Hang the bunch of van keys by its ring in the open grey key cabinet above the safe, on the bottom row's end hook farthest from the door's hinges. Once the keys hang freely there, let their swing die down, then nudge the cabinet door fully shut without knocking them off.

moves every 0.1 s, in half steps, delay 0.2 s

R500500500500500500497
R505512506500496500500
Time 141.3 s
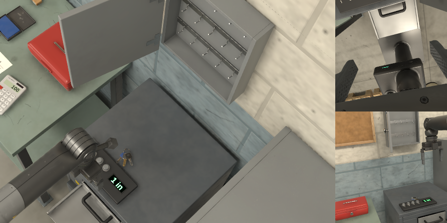C565 R464866367500600499570500429110e393817299

R512532519500492500491
R520556532500486500500
R527572542500482500485
R532582548502480499500
R534584550502478499494
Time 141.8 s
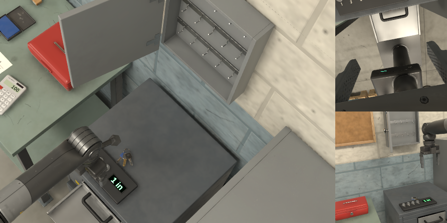C565 R468877373500600499576500436095e398818304

R531584550502478499500
R531586550502478499494
R532586551500478500500
R534586550500478500495
R534584550502478499500
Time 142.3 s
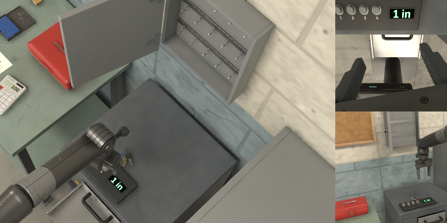C565 R477900387500600499588500453082e411822315

R532584548502478499494
R531586550502478499500
R531586550502478499495
R531582547500478500500
R530576545500480500500
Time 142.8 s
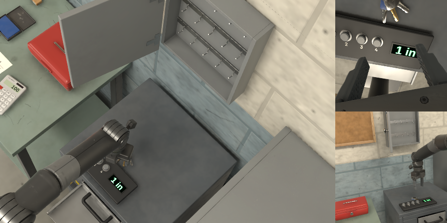C565 R486924401500600500596500472066e426831329

R525564536502484499500
R518546527502488499500
R509526515
R503510508500498500497
hold
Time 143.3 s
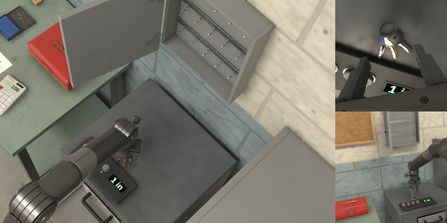C565 R492939409500600500599500485066e435839338

hold
hold
hold
hold
R502516503
R503532508500500500497
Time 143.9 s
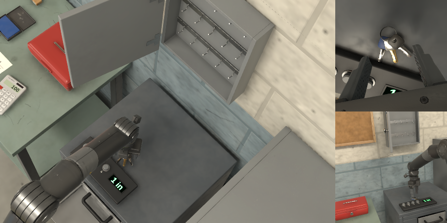C565 R492939410500600500599500486063e435840338

R502534509500502500500
R502526506
R502522503
R501518502
hold
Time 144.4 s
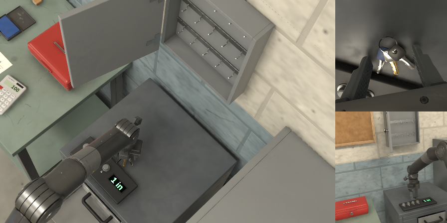C565 R493947411500600500599500485060e438843341

R500506500500500500460
R500506500500500500460
R500506500500500500460
hold
R497506500500500500460
R497506500500500500490
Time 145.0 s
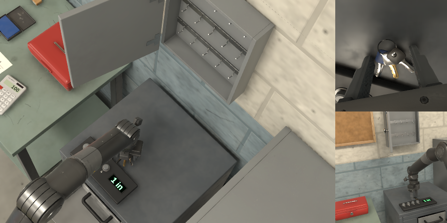C565 R493947411500600500599500485050e438843341

R497506500500500500490
R497506500500500500490
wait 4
R498480501
R501452502502502499500
R514424505507508492500
R530416510513516487500
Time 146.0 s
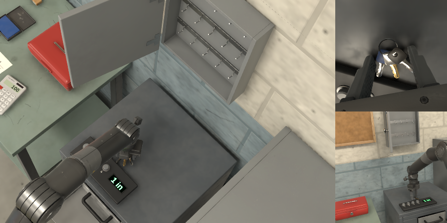C565 R493941412501600501599499483049e437842340

R545406516520526480500
R555404518524532476500
R556402520527532476500
R559400520530534477500
R559400520533534477500
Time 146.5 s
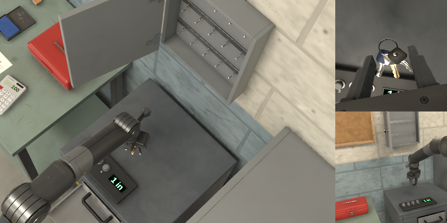C565 R505918415520597516591488460049e429834334

R559400520533532477500
R557398519534530479500
R556398520537528482500
R557398519538528483500
R557400519541526484500
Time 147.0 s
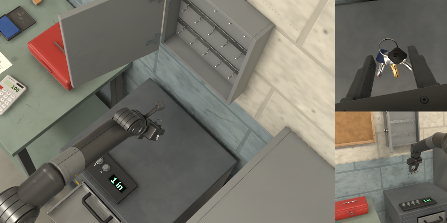C565 R522888421548580536570491429049e424830330

R557398519542524483500
R556396517542524485500
R553396520543522487500
R556398517546520487500
R553402517544516489500
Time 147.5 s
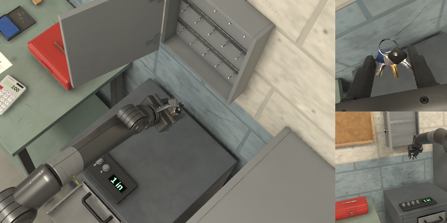C565 R536863426565558549554510416049e423830331

R547410514541514488500
R536428510533510490500
R525450509524506494500
R515474503513504497500
hold
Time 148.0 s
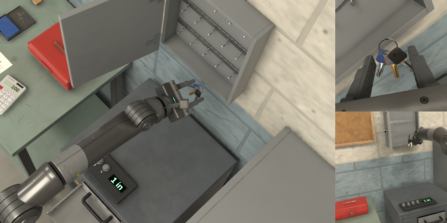C565 R547842430575534556546534418049e426833334

hold
hold
R520482500502500496500
R540464499505500491500
R554458498509500488500
R553458500509500488500
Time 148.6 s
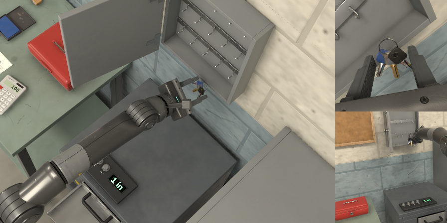C565 R551838430577530557546536419049e430835335

R545468503508500491500
R533480507507500492500
R524494512504502495500
R521502514502502496500
R517506515502500496500
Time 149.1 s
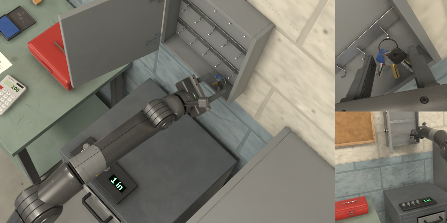C565 R563830431579520558549537421049e439842338

R515508513
R513508513502500499500
R510508510502500499500
R506510505
R502510503
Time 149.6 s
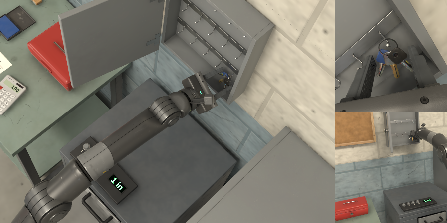C565 R567832435580518558549537421049e443847342

R501506502
R500502500
hold
hold
R500500500500500500510
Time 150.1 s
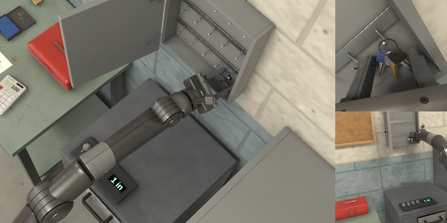C565 R568834435580517558550537421049e444848342

R500500500500500500507
hold
hold
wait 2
R491500495
R478500484
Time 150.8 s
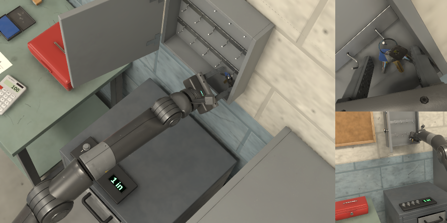C565 R568834435580517558550537421056e444848342

R467498477
R463500478
R456502479
R449504476
R452504477
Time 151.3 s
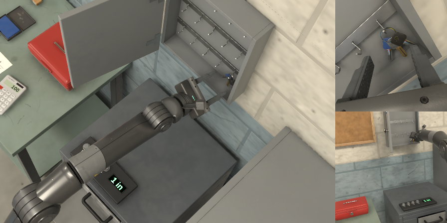C565 R557835429580517558550537422056e433837336

R461504485
R475502491
R489500496
hold
hold
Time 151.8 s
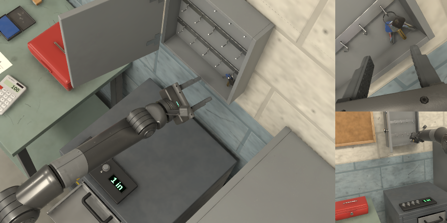C565 R550835426580517558550537421056e424831332

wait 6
R473500498496500501497
R444498496493500501490
R419494494492500499500
R410496491489500499485
R397494491487500500500e412472477
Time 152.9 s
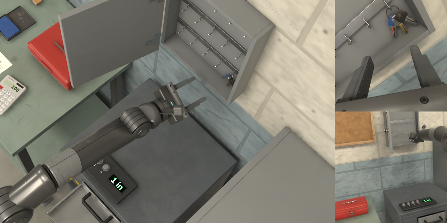C565 R540835425579519558550534420046e414827330

R393496489487502500494e417474465
R392496488487502500500e430476453
R392494488487500500493e443478440
R392494488487500500500e459480431
R392496488487502500494
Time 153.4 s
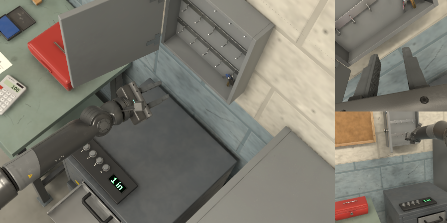C565 R515834422580525555549525417030e394820319

R392496488487502500500
R392496488487500500494
R392496488486500498500
R390496489486502498494
R389496490486502501500
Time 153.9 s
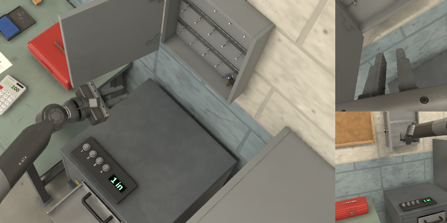C565 R483833418581531551549513414015e393817298

R389494490486500501500
R393496492487500500500
R396496500487502500492
R408498521490504500500
R423498544493506501500
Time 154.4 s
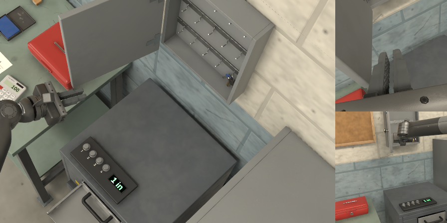C565 R455832416582536546548503412000e395817290

R443500567496508501500
R461502581498510501500
R495502575500508500500
R528500559
R556498543
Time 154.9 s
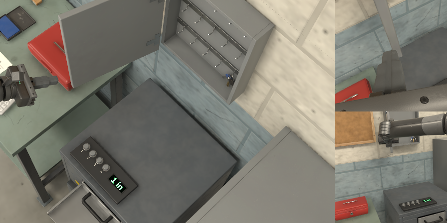C565 R442832433585538538541500409000e384818311

R570500529
R574500498
R570498466500498500500
R564496443500494500500
R558498435500492500500
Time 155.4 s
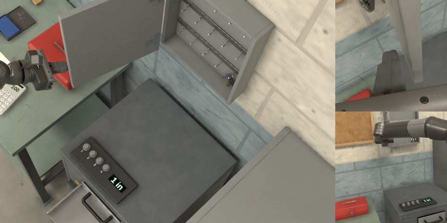C565 R458832437585538538541500409000e385820317

R560498433500492500500
R562498439500492500500
R567498443500494500500
R570500446500494500500
R574500452500492500500
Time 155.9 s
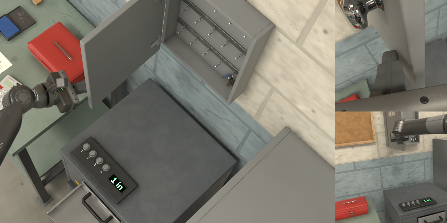C565 R475832421582538544547500412000e391817301

R577498458500492500500
R580498466500492500500
R582498469500494500500
R586500477500494500500
R586500484499492498500
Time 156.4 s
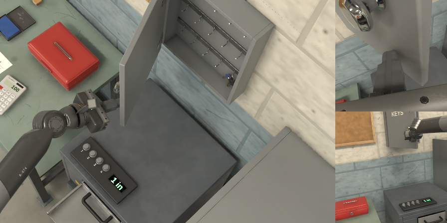C565 R495832409578538550553500416000e393817298

R585498489500492497500e503506563
R583498496502494499500e513510569
R579498504500494500500e527514568
R588502505500494500500e545518564
R581502513500492500500
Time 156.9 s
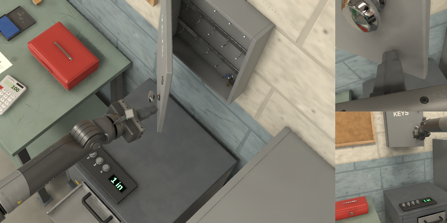C565 R518832406575538555559500419000e397819314

R575502518500492500500
R567502521500494500500
R561502523500494500500
R552500521502494499500
R542498518502496499500
